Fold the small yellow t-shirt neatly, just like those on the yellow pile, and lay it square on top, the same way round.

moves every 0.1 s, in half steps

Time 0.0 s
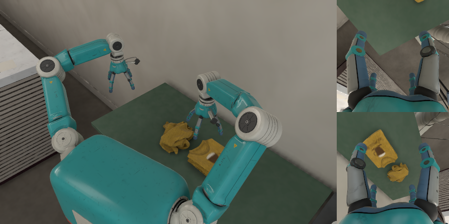C542 R528700450500600499417500555126t500427623i572500623m500572623r428500623e552635382 L437702528500600500583500445126t500573623i573500623m500427623r427500623e374661494

R499498498 L499498498
B500500502
B500500507
L499496498 B500500516
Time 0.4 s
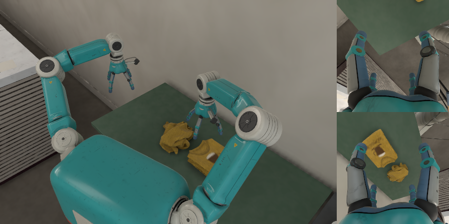C542 R528701450500600499416500555126t500427623i572500623m500572623r428500623e552635383 L436702528500600499584500446126t500573623i573500623m500427623r427500623e374661494

B500500525
R496496497 B500501532
R497496499 L496498497 B500502538
B500503544
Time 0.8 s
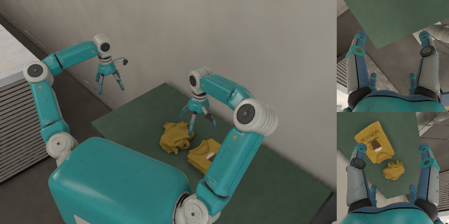C542 R521700457500600499411500546126t500427623i572500623m500572623r428500623e552635391 L422701524500600499589500455126t500573623i573500623m500427623r427500623e365661486

L498498501 B500505551
R498498501 B500506556
B500508561
B500510566
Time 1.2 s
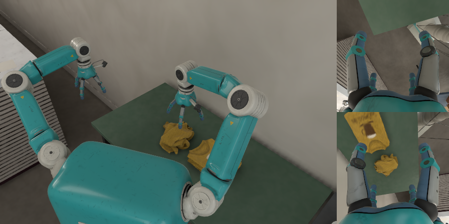C542 R508700468500600499404500530126t500427623i572500623m500572623r428500623e551635408 L399701517500600499596500471126t500573623i573500623m500427623r427500623e350661469

L499498498 B501512571
L497498499 B502515574
B502517576
B502519574
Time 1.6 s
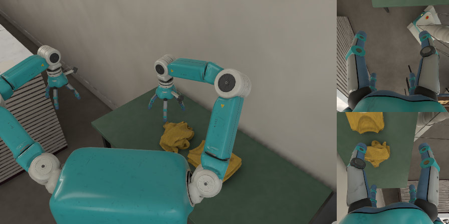C542 R489700479500600499400501506126t500427623i572500623m500572623r428500623e544635430 L370702501500600499600500494126t500573623i573500623m500427623r427500623e335661444

B503522575
R499498498 B503525575
B503527569
B502530567
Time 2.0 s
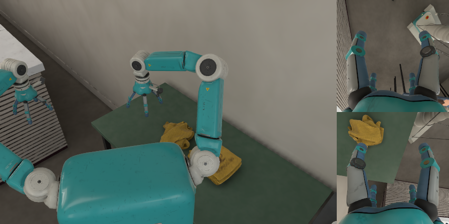C542 R468700486501600499401501484126t500427623i572500623m500572623r428500623e531635453 L347702480500600499599500517126t500573623i573500623m500427623r427500623e325661413

B501533566
B501536562
B500538561
R499498498 B500540555
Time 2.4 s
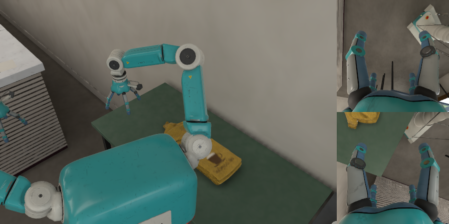C542 R442700488501600499409501458126t500427623i572500623m500572623r428500623e514635472 L328702451500600500591500542126t500573623i573500623m500427623r427500623e324661383

B500543549
B500546544
B499548537
B498550531
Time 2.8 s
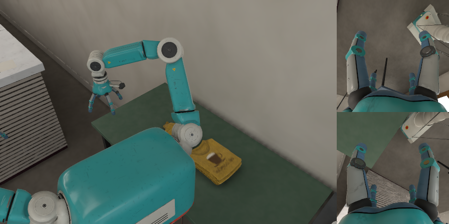C542 R424700487501600499418501442126t500427623i572500623m500572623r428500623e497635484 L318702429501600500581500558126t500573623i573500623m500427623r427500623e327661361

B498552526
L500496500 B498554522
B497555512
L501498502 B496556504
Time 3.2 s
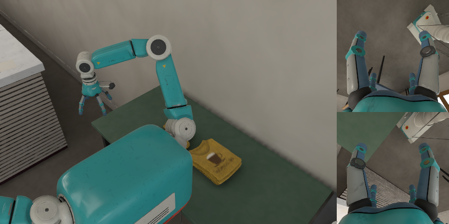C542 R415701486501600499423501436126t500427623i572500623m500572623r428500623e487635489 L314702420501600500576500564126t500573623i573500623m500427623r427500623e330661350

B496557508
B496556513
R500496496 B499557509
B509557507
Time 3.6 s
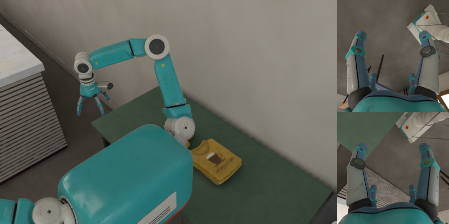C542 R412700483501600500427500432126t500427623i572500623m500572623r428500623e484635490 L314701413500600500573500568126t500573623i573500623m500427623r427500623e332661346

B523557491
B535556480
B545555479
R501498502 L499498503 B552554479
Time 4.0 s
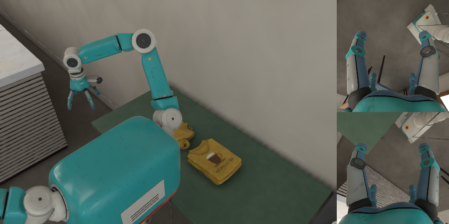C542 R398700496501600500427500431126t500427623i572500623m500572623r428500623e471635502 L302702425500600500572500569126t500573623i573500623m500427623r427500623e323661354

B559553478
B563552478
B563551478
B560550478
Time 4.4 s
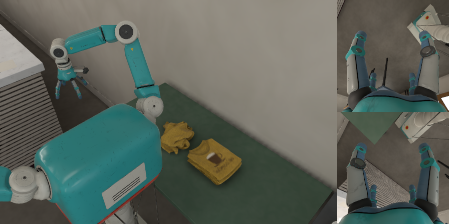C542 R380701516501600499427500431126t500427623i572500623m500572623r428500623e453635521 L283702444501600499572500569126t500573623i573500623m500427623r427500623e305661373

B555549477
B547548476
L504496498 B537548476
B525548476
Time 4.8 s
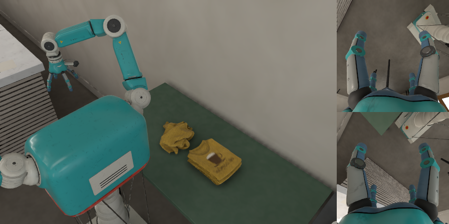C542 R368701528501600499427500431126t500427623i572500623m500572623r428500623e440635536 L271702457501600499572500569126t500573623i573500623m500427623r427500623e291661387

B513548476
hold
hold
hold
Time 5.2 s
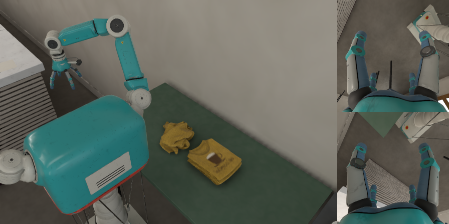C542 R372700531501600499424500435126t500427623i572500623m500572623r428500623e442635536 L271701465500600500576500565126t500573623i573500623m500427623r427500623e287661396

R498500501
L499498494
hold
hold
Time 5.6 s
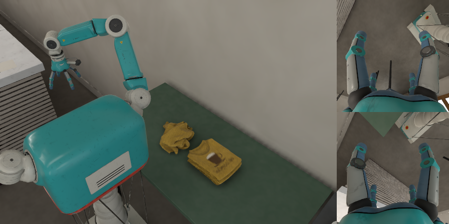C542 R370700531501600499425500434126t500427623i572500623m500572623r428500623e441635536 L271702463501600500575500566126t500573623i573500623m500427623r427500623e287661394

hold
hold
B500500500
B500500497
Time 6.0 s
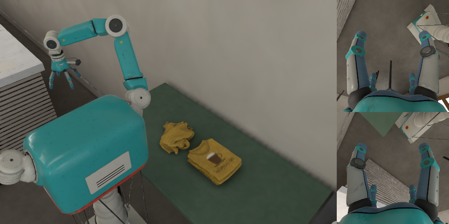C542 R370700531501600499425500434126t500427623i572500623m500572623r428500623e441635537 L271702463500600500575500566126t500573623i573500623m500427623r427500623e287661394

B500500492
B500500484
B501500476
B501499471
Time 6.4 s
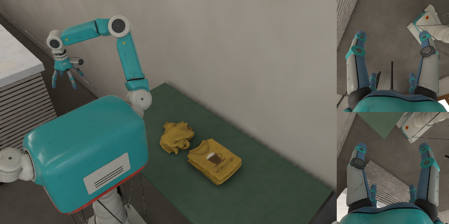C542 R374700533501600500422500438126t500427623i572500623m500572623r428500623e445635535 L271701470500600500578500562126t500573623i573500623m500427623r427500623e285661399

R502498499 B501498465
L500498500 B502497459
L501498502 B503495454
R501498502 B503494449
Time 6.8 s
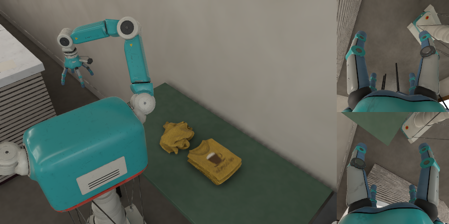C542 R386700537501600499414500449126t500427623i572500623m500572623r428500623e455635531 L275702489500600500586500552126t500573623i573500623m500427623r427500623e280661415

L501498502 B503493444
B503491440
B503489438
R502498499 B503486436
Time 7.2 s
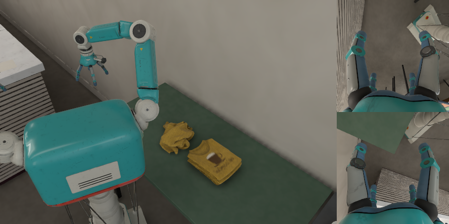C542 R403700541501600499406500466126t500427623i572500623m500572623r428500623e469635522 L285702515500600499594500534126t500573623i573500623m500427623r427500623e276661442

B504484433
B505482429
L503498501 B506479425
B507477425
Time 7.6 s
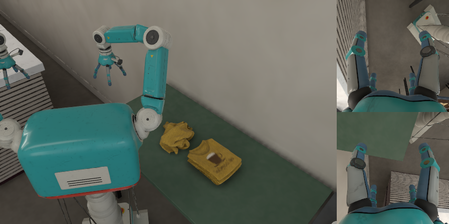C542 R426700541501600499400500490126t500427623i572500623m500572623r428500623e485635507 L305702545500600499599500510126t500573623i573500623m500427623r427500623e277661475

B507474429
R500498500 B508471434
B507469436
B507466438
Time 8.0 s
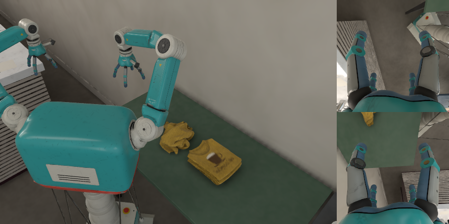C542 R449700538500600499401500516126t500427623i572500623m500572623r428500623e497635489 L333702572500600499599500484126t500573623i573500623m500427623r427500623e288661512

B506463439
B506461440
B506458442
B505456445
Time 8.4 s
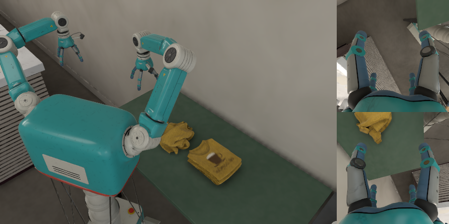C542 R469700529500600499408500540126t500427623i572500623m500572623r428500623e504635470 L365702591500600499592500461126t500573623i573500623m500427623r427500623e307661543

B505453447
B504451450
B503448454
B503446458
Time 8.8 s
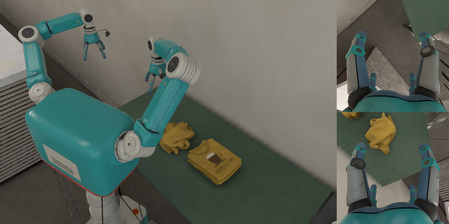C542 R484700519500600499419500558126t500427623i572500623m500572623r428500623e506635453 L396702601500600499582500442126t500573623i573500623m500427623r427500623e330661567

L498496496 B503444463
R500498500 B501442467
B501439472
B501437479
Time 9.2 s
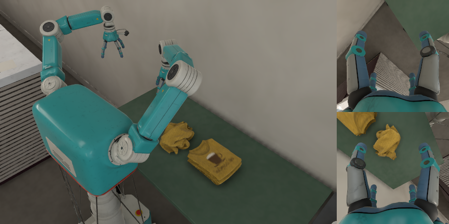C542 R495700509500600499429500570126t500427623i572500623m500572623r428500623e506635440 L420701604500600500571500430126t500573623i573500623m500427623r427500623e351661582

B499436485
B498434490
B498433495
L496496497 B498432502
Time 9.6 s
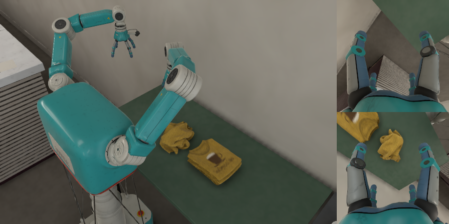C542 R500700505499600499434500575126t500427623i572500623m500572623r428500623e505635434 L432702605499600500566500425126t500573623i573500623m500427623r427500623e363661589

B497431506
B496432500
hold
hold
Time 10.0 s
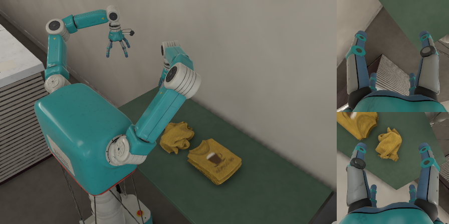C542 R496700507500600499431501573126t500427623i572500623m500572623r428500623e505635436 L425701604500600500569500428126t500573623i573500623m500427623r427500623e358661586

hold
hold
hold
hold
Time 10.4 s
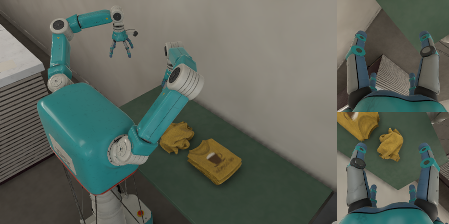C542 R498701508499600499431500572126t500427623i572500623m500572623r428500623e506635435 L426702605499600499570500428126t500573623i573500623m500427623r427500623e360661587

hold
hold
hold
B500500504
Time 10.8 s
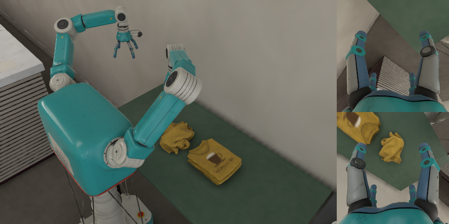C542 R501700502499600499436500577126t500427623i572500623m500572623r428500623e504635430 L436702603499600500564500423126t500573623i573500623m500427623r427500623e366661589

R494496505500498500500i503500499r497500499 L488498504500498500500
R486492507i510500495r490500495 L475496500501498497500
R493498504500498500500i512500494r488500494
R502500499i518500489r482500489 L504496498
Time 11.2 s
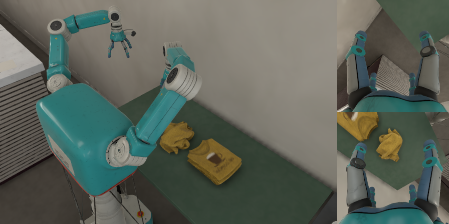C542 R498700506499600499432500573126t500427623i582500619m500572623r418500619e505635435 L428702604500600500568500427126t500573623i573500623m500427623r427500623e358661586

R501498493i516500489r484500489 L508496498
R500496491500502500500i510500493r490500493 L505496497500502500500
Ri505500495r495500495 L504498498
R501498497 L504498500
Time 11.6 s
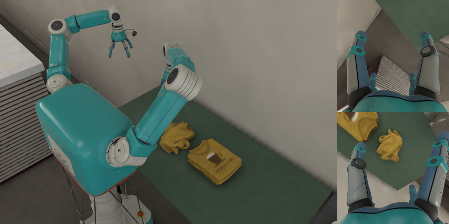C542 R498700505499600499433500574126t500427623i594500610m500572623r406500610e505635434 L429701604500600500568500426126t500573623i573500623m500427623r427500623e360661586

Rt500503500i502500498m500498500r498500498 L502498499
R499500498501492497500t500511500m500489500
R501506502501484497500t500512500m500488500
R505512504500478500500t500510500m500489500
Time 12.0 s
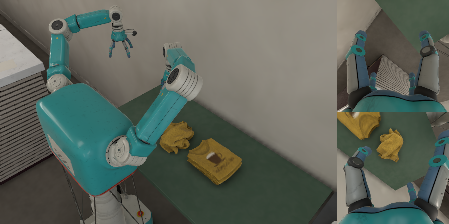C542 R499702505500600499427501568110t500438623i596500608m500561624r404500608e506635434 L429701603500600500568500426126t500573623i573500623m500427623r427500623e360661586

R509512504500476500500t500507499m500490499
R509512504500474500500t500506500m500489500
R509512504500474500500t500505500m500489500
R509514504500474500500t500506500m500488500
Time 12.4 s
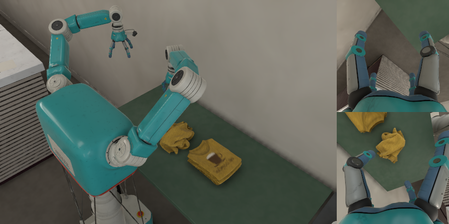C542 R501705507500600499415501553090t500446623i596500608m500549623r404500608e509638436 L429701603500600500568500426126t500573623i573500623m500427623r427500623e360661586

R509514504500472500500t500507500m500489500
R510514506500472500500t500508500m500488500
R510514506501472497500t500508500m500488500
R510516506501470497500t500508500m500495500
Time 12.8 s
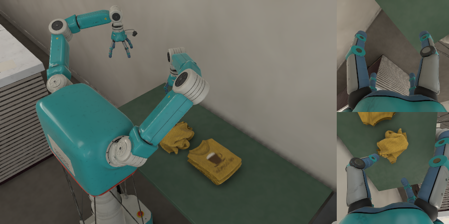C542 R503708508501600499407501536070t500454623i596500608m500538623r404500608e512641437 L429701603500600500568500426126t500573623i573500623m500427623r427500623e360661586

R509518504500468500500t500508500m500494500
R512516505500468500500t500512500
R513516507500468500500t500505499i499500501m500490498r501500501
R510518506500468500500t500502500i500500501m500499500r500500501
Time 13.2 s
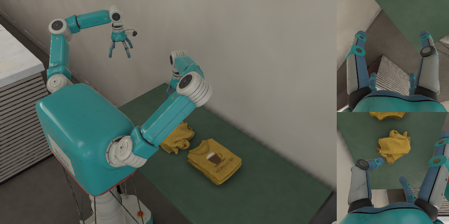C542 R506713510500600499400501509051t500465623i596500609m500529623r404500609e515645439 L429701603500600500568500426126t500573623i573500623m500427623r427500623e360661586

R510518506500466500500t500504499m500495499
R513518507500466500500t500503500m500503500
R513518507500466500500
R513518507500466500500i501500499r499500499
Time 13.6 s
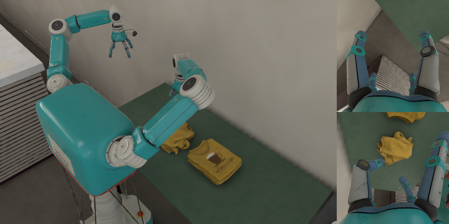C542 R509718511500600499402500482050t500468623i595500610m500531623r405500610e518650441 L429701603500600500568500426126t500573623i573500623m500427623r427500623e360661586

R513518507500466500500i502500498r498500498
R513518507500464500500
R512518505500464500500
R512518505501464497500
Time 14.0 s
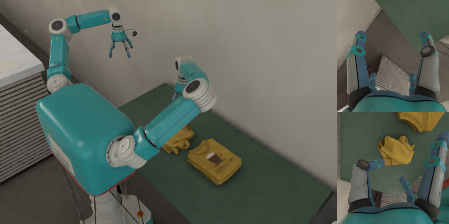C542 R512722513500600499410500456050t500468623i595500610m500532623r405500610e520654443 L429701604500600500568500426126t500573623i573500623m500427623r427500623e360661586

R513520507500464500500
R511520508500464500500e506516511
R513518507500466500500
R513518507500466500500
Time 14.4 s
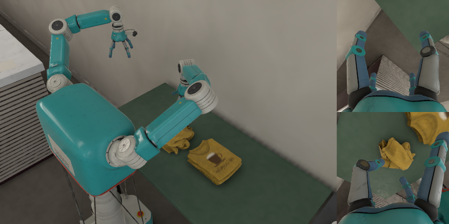C542 R515727515500600499425500434050t500468623i595500610m500532623r405500610e522658444 L429701604500600500568500426126t500573623i573500623m500427623r427500623e360661586

R513518507500464500500
R513518507502464499500
R510518506502466499500
R510518506500466500500
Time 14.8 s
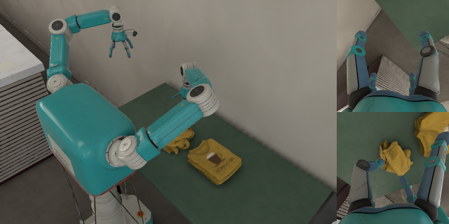C542 R518732517500600500446500416050t500468623i595500610m500532623r405500610e524663446 L429701603500600500568500426126t500573623i573500623m500427623r427500623e360661586

R513518507499466498500
R513518507499468498500
R510516506500468500500
R512516505500468500500
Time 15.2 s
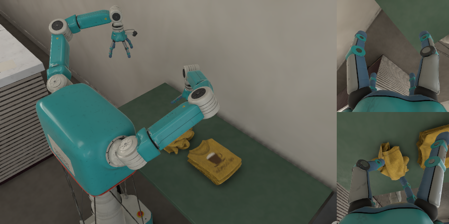C542 R521736519501600499468500405050t500468623i595500610m500532623r405500610e525667448 L429701603500600500568500426126t500573623i573500623m500427623r427500623e360661586

R512516505500468500500
R510516506500470500500
R510516506500470500500
R510514506500470500500
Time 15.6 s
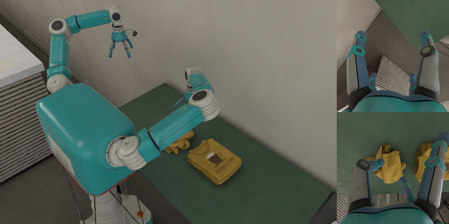C542 R523740520500600499492499400050t500468623i595500610m500532623r405500610e526672449 L429701603500600500568500426126t500573623i573500623m500427623r427500623e360661586

R509514504500472500500
R509514504502474499500
R509514504502474499500
R509512504500474500500
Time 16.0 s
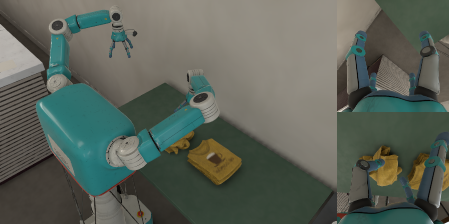C542 R526744521500600500512500401050t500468623i595500610m500532623r405500610e527675450 L429701603500600500568500426126t500573623i573500623m500427623r427500623e360661586

R507510505500476500500
R507510505500476500500
R509510504500478500500
R505506502500486500500
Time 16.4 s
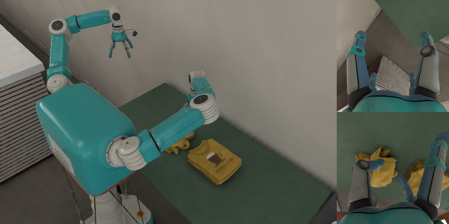C542 R528747523500600500529500404050t500468623i595500610m500532623r405500610e527678451 L429701603500600500568500426126t500573623i573500623m500427623r427500623e360661586

hold
hold
hold
hold
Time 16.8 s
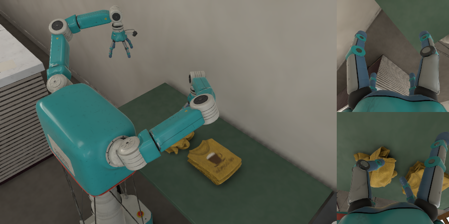C542 R528747523500600500530500405050t500468623i595500610m500532623r405500610e527679452 L429701603500600500568500426126t500573623i573500623m500427623r427500623e360661586

hold
R496494497
hold
hold
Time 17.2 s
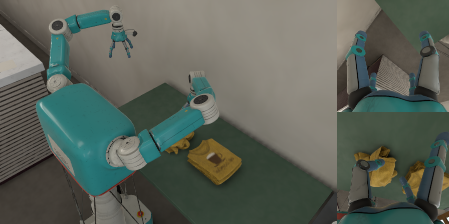C542 R527747523500600500530500405050t500468623i595500610m500532623r405500610e527678451 L429701603500600500568500426126t500573623i573500623m500427623r427500623e360661586

hold
R499500498500498500500t500506500m500494500
R497502499500496500500t500505500m500497500
R496508502500494500500t500507498i501500499m500490497r499500499
